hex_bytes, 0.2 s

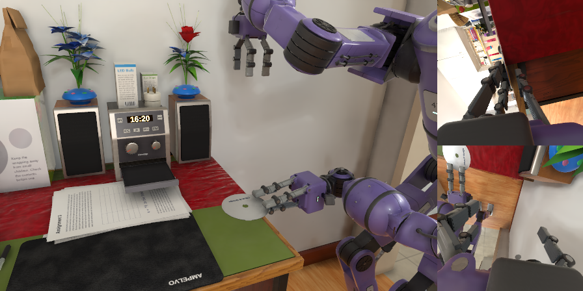R 91 132 958, 0 100 0, -37 0 93, 128. L 137 427 677, -92 7 -38, 7 100 2, 24. Camera 423, 1 37 93, 100 -3 0

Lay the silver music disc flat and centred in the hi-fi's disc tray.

8008008008008008000008017E17FC89E7F77F6D02
